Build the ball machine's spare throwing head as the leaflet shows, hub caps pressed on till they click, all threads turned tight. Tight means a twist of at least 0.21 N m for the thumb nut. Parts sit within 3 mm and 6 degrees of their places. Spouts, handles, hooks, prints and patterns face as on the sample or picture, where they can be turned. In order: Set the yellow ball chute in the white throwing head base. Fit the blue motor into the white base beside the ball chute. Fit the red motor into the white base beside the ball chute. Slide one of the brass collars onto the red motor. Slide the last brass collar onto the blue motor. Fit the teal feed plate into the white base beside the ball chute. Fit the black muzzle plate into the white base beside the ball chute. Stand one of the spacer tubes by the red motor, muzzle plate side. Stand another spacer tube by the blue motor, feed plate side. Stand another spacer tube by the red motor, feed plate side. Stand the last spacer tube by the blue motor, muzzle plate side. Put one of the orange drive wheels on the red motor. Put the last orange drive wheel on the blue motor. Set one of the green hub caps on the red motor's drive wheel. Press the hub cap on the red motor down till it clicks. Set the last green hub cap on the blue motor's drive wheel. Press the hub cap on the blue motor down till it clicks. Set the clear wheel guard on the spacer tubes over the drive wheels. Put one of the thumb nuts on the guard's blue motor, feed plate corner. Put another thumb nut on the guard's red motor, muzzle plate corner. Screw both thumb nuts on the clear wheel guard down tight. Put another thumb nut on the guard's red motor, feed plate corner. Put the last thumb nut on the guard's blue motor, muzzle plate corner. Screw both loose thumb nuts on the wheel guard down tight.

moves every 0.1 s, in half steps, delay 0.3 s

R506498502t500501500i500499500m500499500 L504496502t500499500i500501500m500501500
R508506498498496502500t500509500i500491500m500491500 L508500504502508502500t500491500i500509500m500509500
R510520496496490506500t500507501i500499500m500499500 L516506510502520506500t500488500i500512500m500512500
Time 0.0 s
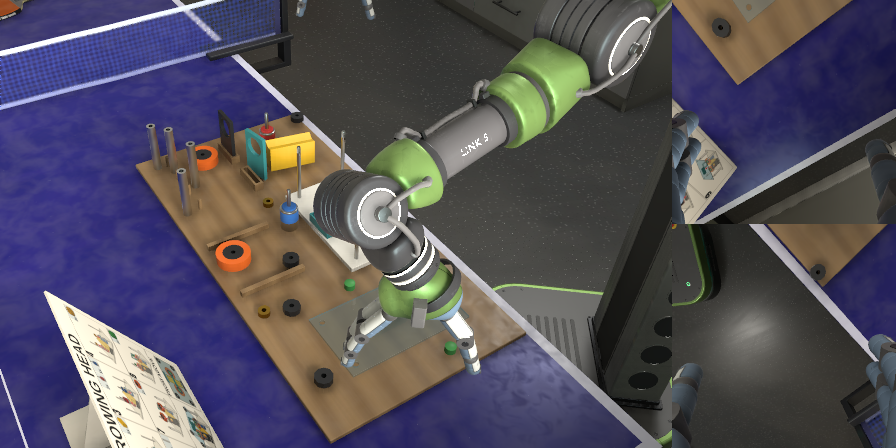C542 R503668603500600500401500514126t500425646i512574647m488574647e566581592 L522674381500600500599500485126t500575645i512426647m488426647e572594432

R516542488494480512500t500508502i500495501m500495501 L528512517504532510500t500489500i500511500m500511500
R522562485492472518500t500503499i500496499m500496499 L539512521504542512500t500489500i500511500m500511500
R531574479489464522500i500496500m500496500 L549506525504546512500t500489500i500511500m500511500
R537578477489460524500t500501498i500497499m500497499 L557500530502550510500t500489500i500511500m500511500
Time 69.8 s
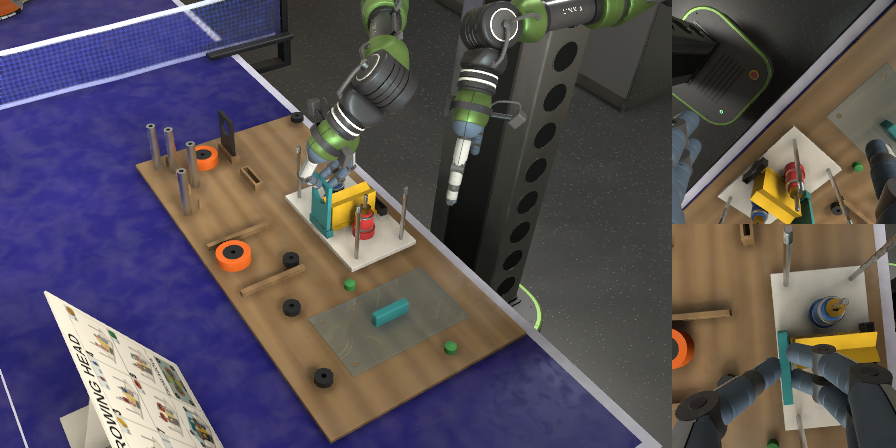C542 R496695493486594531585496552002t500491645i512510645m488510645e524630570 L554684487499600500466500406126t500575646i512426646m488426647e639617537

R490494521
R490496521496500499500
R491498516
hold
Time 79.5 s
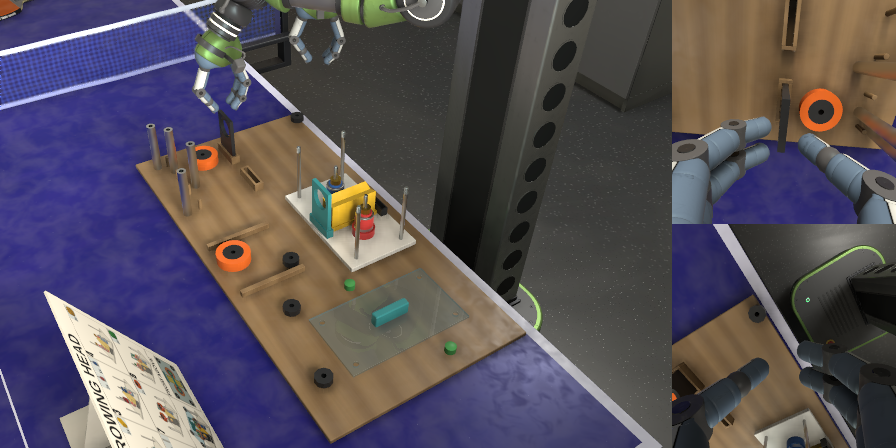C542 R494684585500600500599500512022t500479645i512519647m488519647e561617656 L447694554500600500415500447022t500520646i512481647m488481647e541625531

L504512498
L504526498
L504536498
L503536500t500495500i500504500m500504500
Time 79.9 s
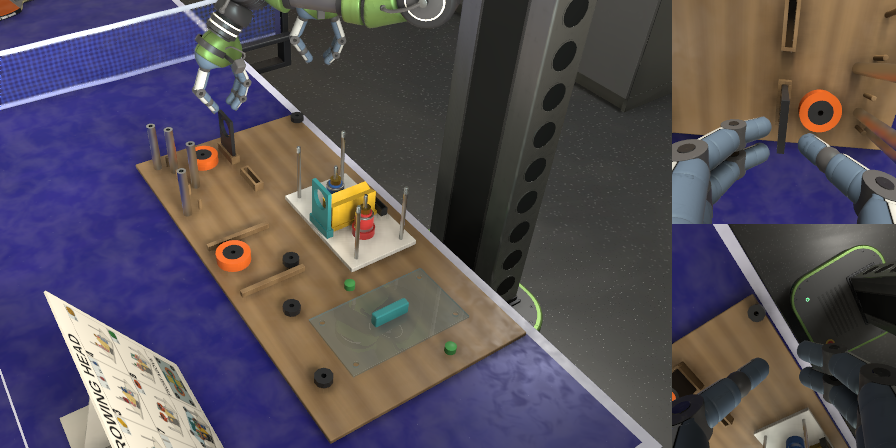C542 R494684584500600500599500512022t500479645i512519647m488519647e560617657 L447694554500600500415500447022t500520646i512481647m488481647e541625531

L503528500i500505500m500505500
L502518501t500495500i500505500m500505500
Lt500495500i500505500m500505500
Lt500495500i500505500m500505500
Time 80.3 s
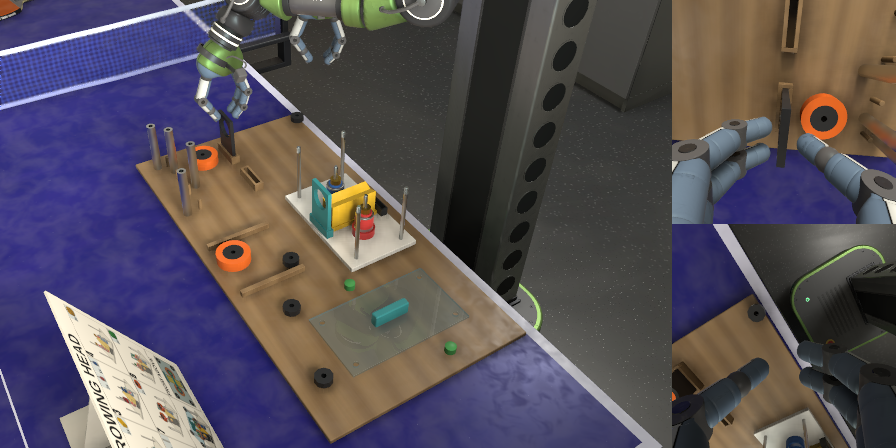C542 R494684584500600500599500512022t500479645i512519647m488519647e560617657 L447700554500600500415500447018t500518646i512483647m488483647e541625532

Lt500495500i500505500m500505500
Lt500494500i500505500m500505500
Lt500496499i500503499m500503499
Lt500490495i500507496m500507496
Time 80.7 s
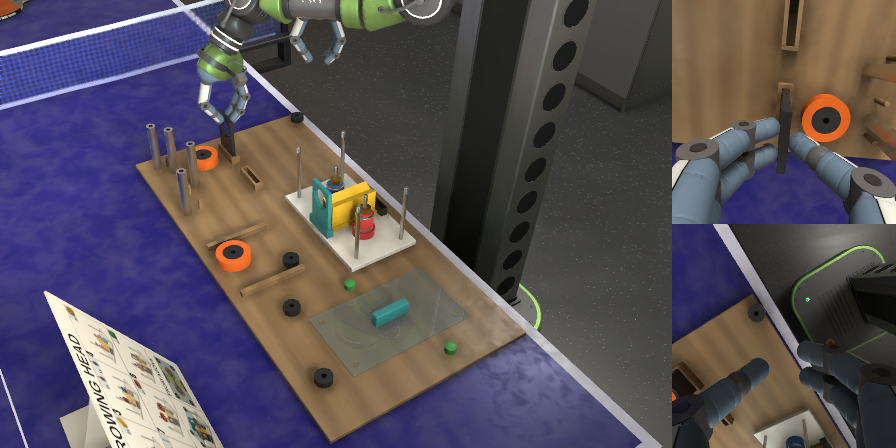C542 R494684584500600500599500512022t500479645i512519647m488519647e560617657 L447701554500600500415500447006t500512646i512489647m488489647e540624532

Lt500485491i500512494m500512494
Lt500484491i500513494m500513494
L501496498t500484492i500514494m500514494
L501488498
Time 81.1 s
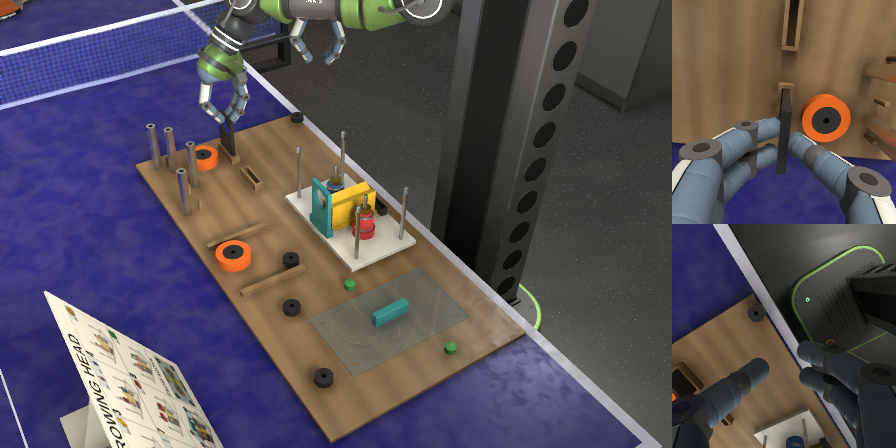C542 R494684584500600500599500512022t500479645i512519647m488519647e560617657 L447701554500600500415500447003t500510646i512490647m488490647e540624532

L501476498
L503458500
L504440498
L512426495
L526422485
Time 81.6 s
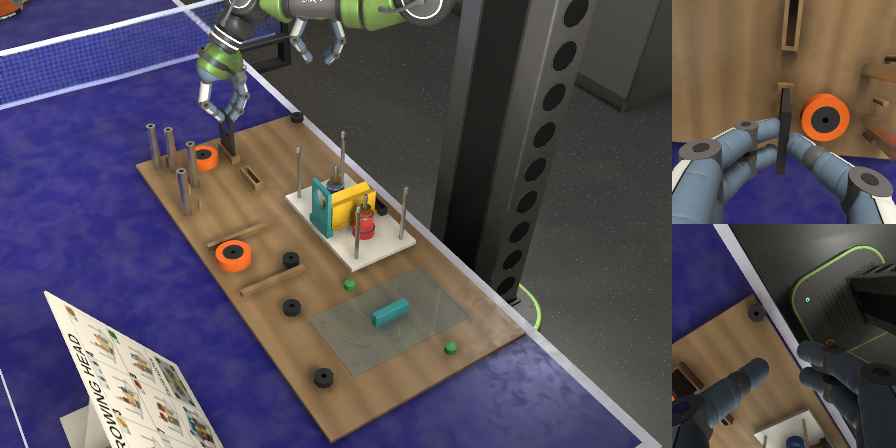C542 R494684584500600500599500512022t500479645i512519647m488519647e560617657 L447700554500600500415500447002t500509645i512490646m488490646e540625532

L554430467
R501500496 L581442451501500498500
R492502488500498500500 L605458435
R478504473500496500500 L616468428
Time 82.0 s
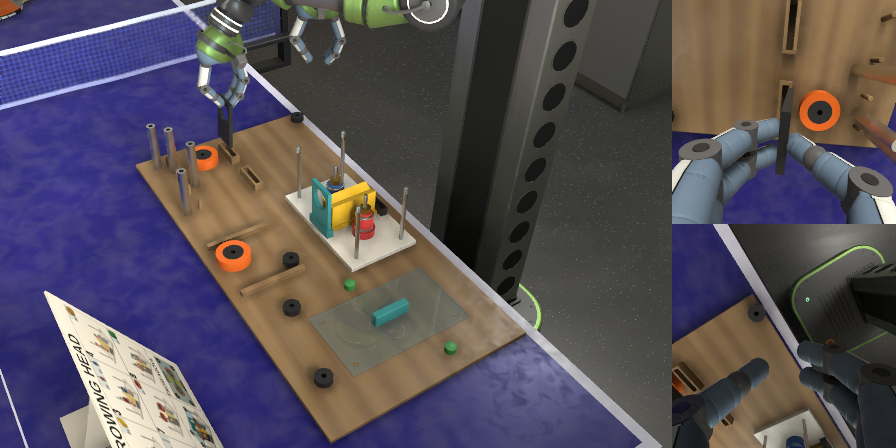C542 R494684584500600500599500512022t500479645i512519647m488519647e560617657 L448690553500600500415500447002t500509645i512490646m488490646e543626530

R454506453500492500500 L622472425501500496500
R429510432500490500500 L624472425
R409512415500488500500 L623470423501500496500
R397514405500486500500 L623470423
